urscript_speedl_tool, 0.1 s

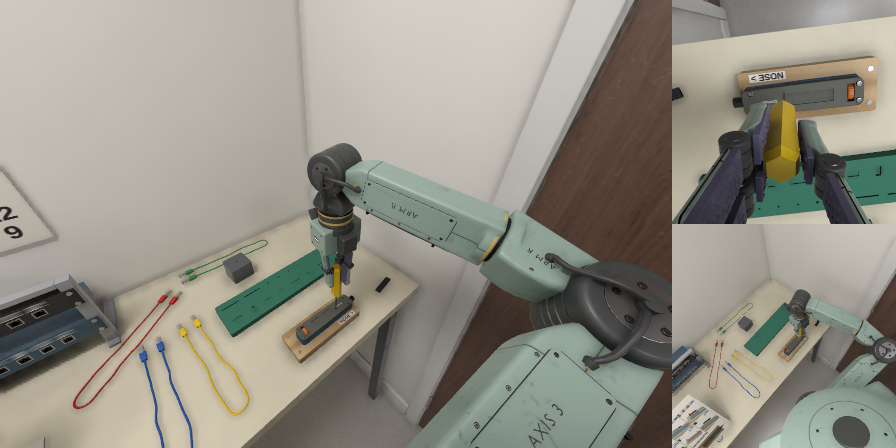R 0 397 379, 0 100 1, -82 0 -57, 20. Base. Camera 566, 0 57 82, 100 0 0

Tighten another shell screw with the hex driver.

speedl(in_tool([-0.012, 0.086, -0.002, -0.02, 0.02, -2.05]), a=5)
rq_move(255)
set_base([0.000, 0.000, 0.00])
